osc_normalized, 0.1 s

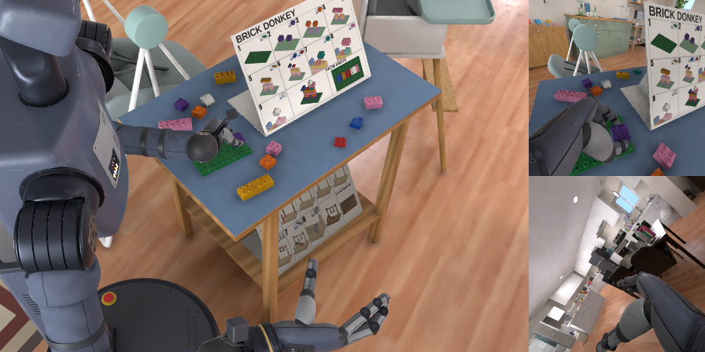R 495 -319 1154, 60 80 7, 80 -60 -5, 96, tips 15 -12 123, 21 106 124, 4 106 125, -13 107 122, -28 104 102. L 362 358 781, 60 27 -75, 42 -91 1, 14, tips 15 -26 124, 16 -65 125, 6 -45 63, -10 -41 57, -21 -41 52. Base. Camera 330 -738 1936, 6 63 -77, 99 -11 -1

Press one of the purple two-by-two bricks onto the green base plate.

[0.000, 0.000, 0.000, 0.000, 0.000, 0.000, -1.00, 0.000, 0.000, 0.000, 0.000, 0.000, 0.000, 0.000, 0.000, 0.000, 0.000, 0.000, 0.000, 0.000, 0.000, 0.000, -0.023, 0.016, -0.052, -0.001, 0.013, 0.009, 1.00, 0.000, 0.000, 0.000, 0.000, 0.000, 0.000, 0.000, 0.000, 0.000, 0.000, 0.000, 0.000, -0.005, -0.010, -0.010, 0.000, 0.000, 0.000]
